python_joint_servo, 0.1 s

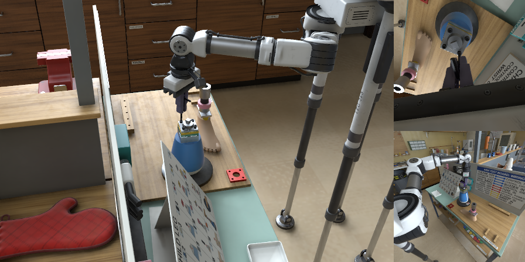R joints -66 110 90 90 -111 -89 -152, 754 171 1059, 1 -1 -100, 79 61 0, 4. Torso joints 666. Base. Camera 989 1281 1865, -20 -76 -62, -97 23 3
arm.servo_j([-1.146, 1.923, 1.571, 1.575, -1.930, -1.557, -2.657])
arm.gripper.move(0.004)
torso.move(0.666)
base.move(0.000, 0.000, 0.000)

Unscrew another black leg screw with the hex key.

arm.servo_j([-1.145, 1.938, 1.565, 1.567, -1.942, -1.564, -2.765])
arm.gripper.move(0.000)
